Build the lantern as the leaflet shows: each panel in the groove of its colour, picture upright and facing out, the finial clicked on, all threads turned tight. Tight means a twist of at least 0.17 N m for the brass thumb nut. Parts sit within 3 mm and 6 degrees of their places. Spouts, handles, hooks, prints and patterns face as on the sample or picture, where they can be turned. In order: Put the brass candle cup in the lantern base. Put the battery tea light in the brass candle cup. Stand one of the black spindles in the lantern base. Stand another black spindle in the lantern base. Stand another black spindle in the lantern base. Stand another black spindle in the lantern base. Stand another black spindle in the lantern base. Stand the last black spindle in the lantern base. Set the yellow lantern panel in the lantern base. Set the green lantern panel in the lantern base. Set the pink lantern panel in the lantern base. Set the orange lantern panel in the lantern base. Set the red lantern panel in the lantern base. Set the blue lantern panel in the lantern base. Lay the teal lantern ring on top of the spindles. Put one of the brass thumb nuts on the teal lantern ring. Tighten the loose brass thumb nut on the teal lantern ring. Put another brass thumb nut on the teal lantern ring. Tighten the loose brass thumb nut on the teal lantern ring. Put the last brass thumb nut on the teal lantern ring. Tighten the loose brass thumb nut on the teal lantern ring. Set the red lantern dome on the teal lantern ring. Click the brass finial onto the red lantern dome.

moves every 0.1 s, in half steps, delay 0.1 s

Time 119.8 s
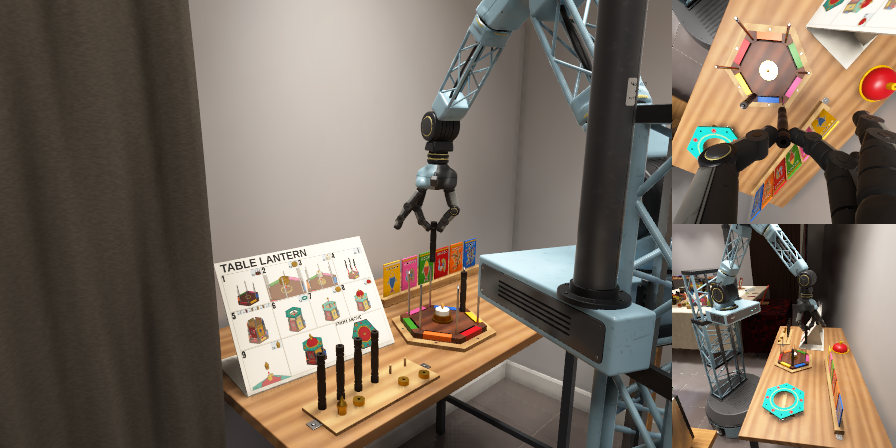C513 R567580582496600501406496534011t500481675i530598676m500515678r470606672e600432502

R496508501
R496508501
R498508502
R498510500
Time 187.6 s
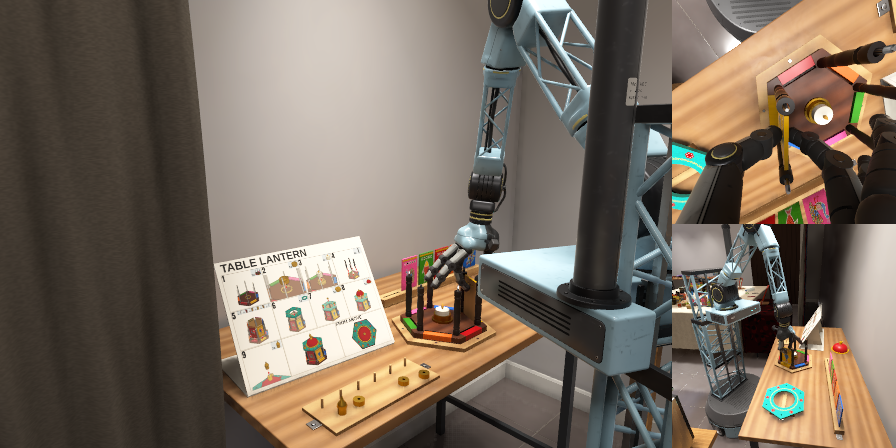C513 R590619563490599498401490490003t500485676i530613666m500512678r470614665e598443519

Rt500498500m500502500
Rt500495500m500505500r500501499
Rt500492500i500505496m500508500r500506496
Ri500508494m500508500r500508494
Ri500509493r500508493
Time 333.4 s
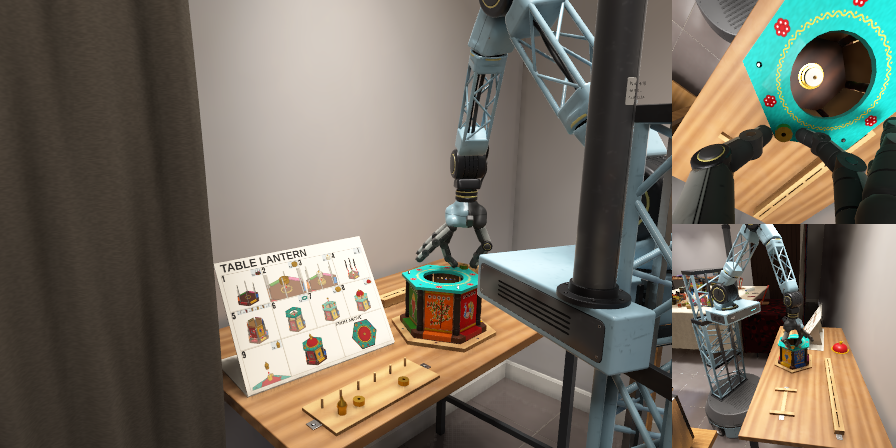C513 R588605574500600501401500510031t500472676i530624657m500526678r470624657e592439511

R498500500500382500500
R500500500500382500500
R504500501500382500500
R502500500500382500500t500503500m500496500e551502515
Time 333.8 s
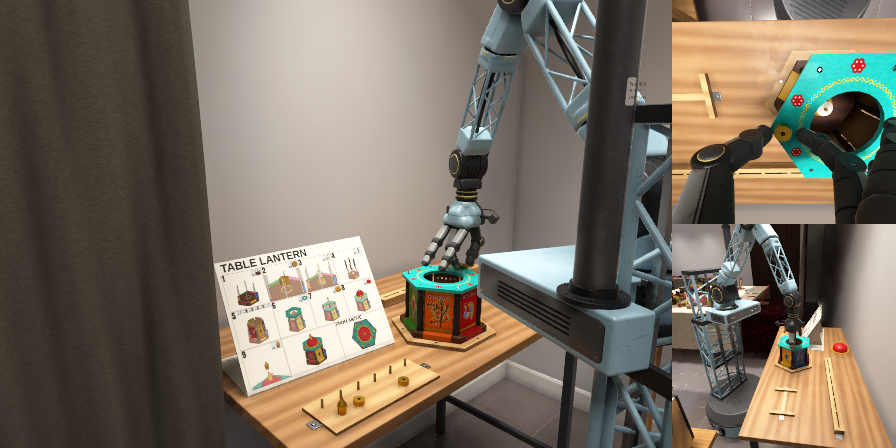C513 R588605574500600500425500434031t500472676i530624657m500526678r470624657e603438513

R498502500500382500500t500505500m500494500
R498502500500400500500t500505500
R500502500500440500500t500505500m500494500
R500500500500490500500t500505500m500494500e519502507
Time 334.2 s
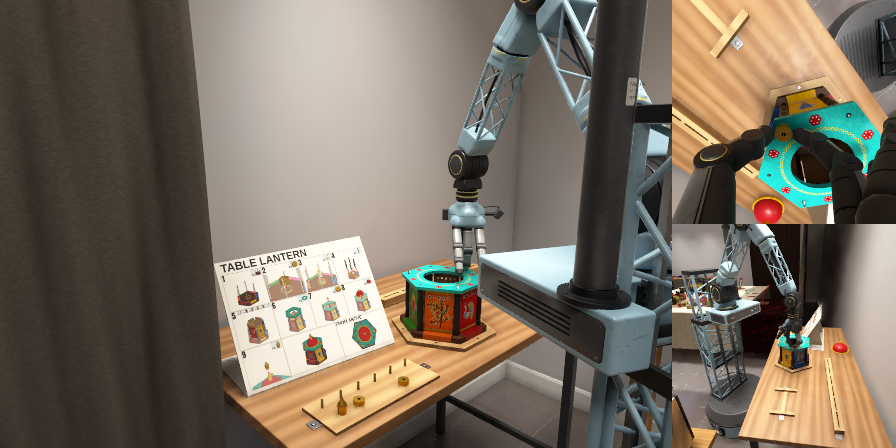C513 R588605574500600500495500400023t500476676i530624657m500522679r470624657e612438516

R500500500500538500500t500502499m500495498
R500502500500568502500t500505498i500496503m500492496r500496504
R498502500500588502500t500507497i500493506m500487494r500493506
R500500500500602500500i500493506r500493506
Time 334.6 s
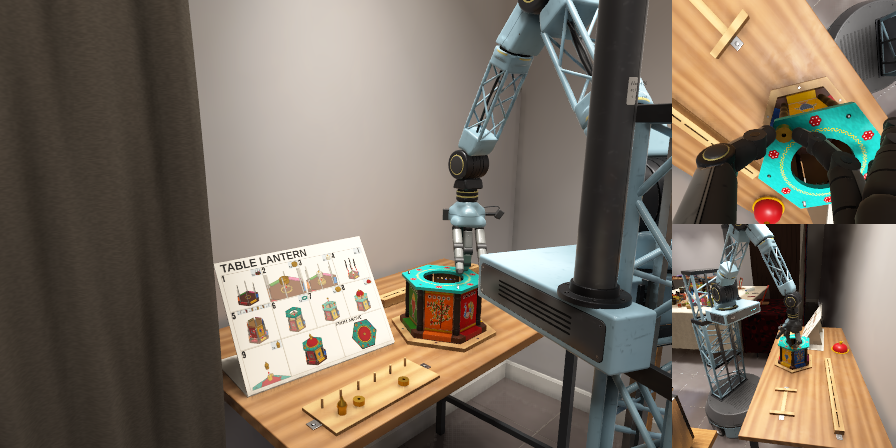C513 R588605574500600500481500402019t500477676i530624658m500520678r470624657e613438517

R500500500500614500500t500507497i500492506m500488496r500492506
R500500500500618500500i500492506r500492506e442500484
R500500500500620500500t500507498i500492506r500492506
R500498500498620500500i500492505r500492505
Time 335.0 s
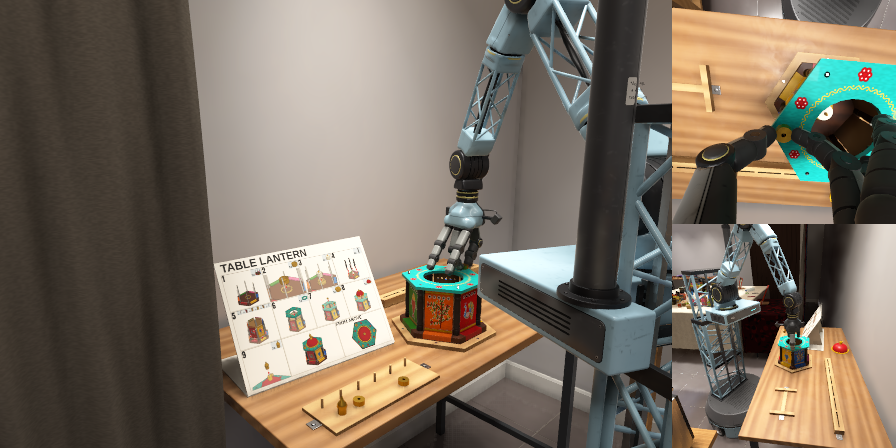C513 R588606574499600500419500442018t500478675i530614665m500519678r470615665e604438514

R500498500500620500500i500492505r500492505
R500500500500618500500i500492505r500492505
R500500500500616500500i500492505r500492505e440508484
R500500500500616500500
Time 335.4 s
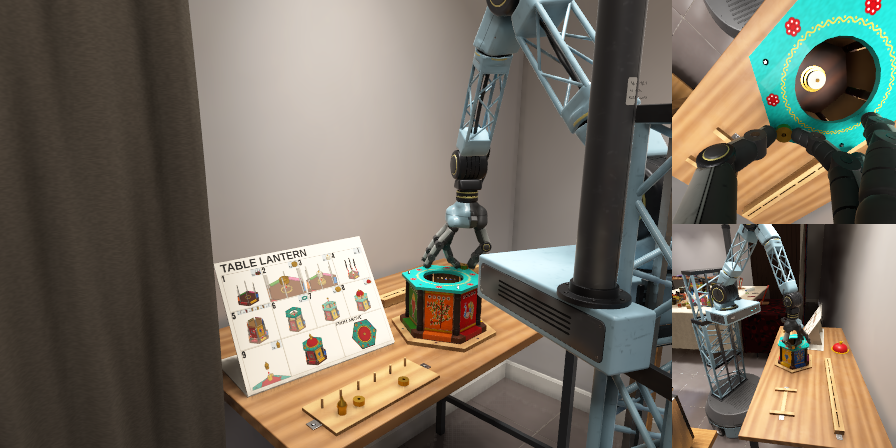C513 R588605574500600501402500521018t500478676i530605671m500519678r470605671e593439511

R500500500500614500500
R500500498500614500500
R500500500498614500500
R500500500498612500500e440518484
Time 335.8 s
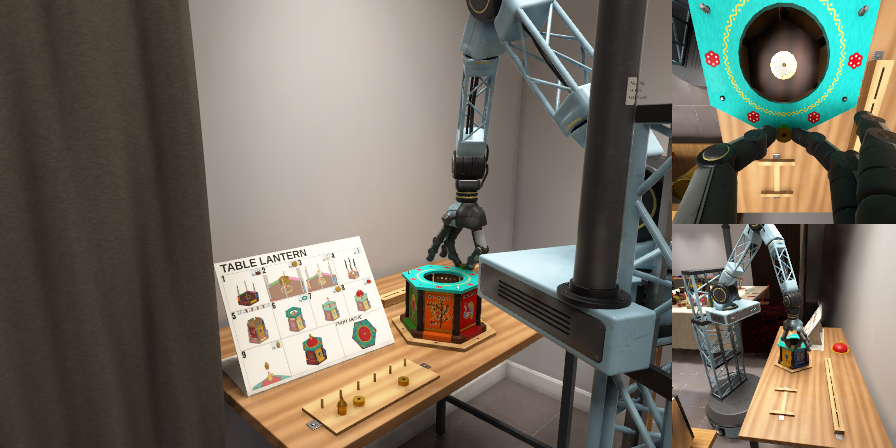C513 R588605574500600501448499585018t500478676i530599675m500519678r470600675e582441508

R500500498500612500500
R500500498500610500500
R500500498500610500500
R500500500500606500500e440528484
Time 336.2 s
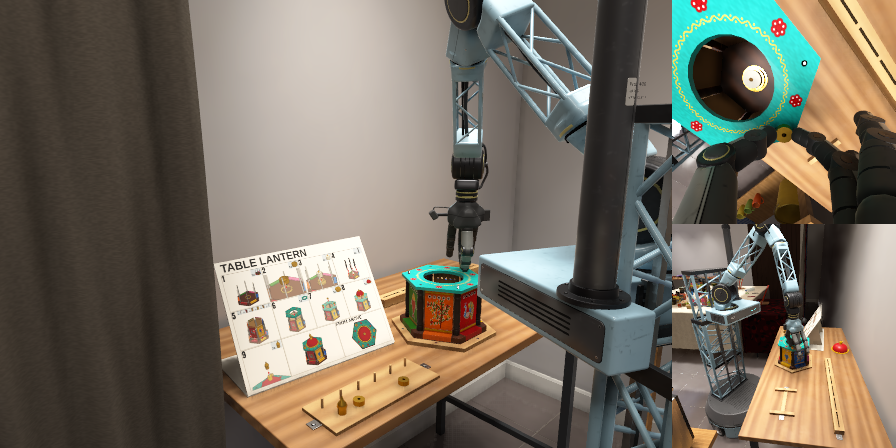C513 R588605574500600500523500597018t500478676i530599675m500520678r470600675e571445505

R500500500500604500500
R500500498500604500500
R500500498500604500500
R500500498498602500500e441534486
